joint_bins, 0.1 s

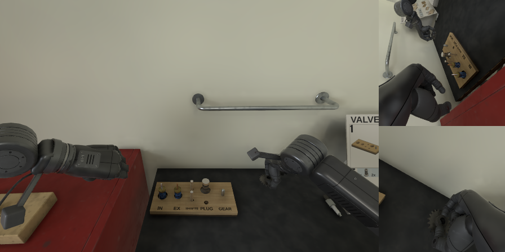R joints 73 34 -55 94 41 -85 48, 619 -178 54, 1 0 -100, 100 -4 1, 10, tips 18 29 107, 18 63 108, 6 45 63, -10 42 56, -22 42 51. L joints 93 79 -68 125 93 -55 -43, 470 263 167, 56 12 -82, -21 98 0, 9, tips 15 -30 124, 15 -64 126, 7 -44 74, -10 -40 66, -21 -39 60. Torso joints 191. Base. Head 9 20. Camera 165 15 501, 87 14 -48, 15 -99 -2

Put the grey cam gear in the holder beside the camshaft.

128 126 127 131 128 127 126 0 128 128 128 128 128 128 128 128 128 128 128 128 128 128 128 128 128 128 128 128 128 128 24 128 128 128 128 128 128 128 128 128 128 128 128 128 128 128 128 128 128 128 128 128
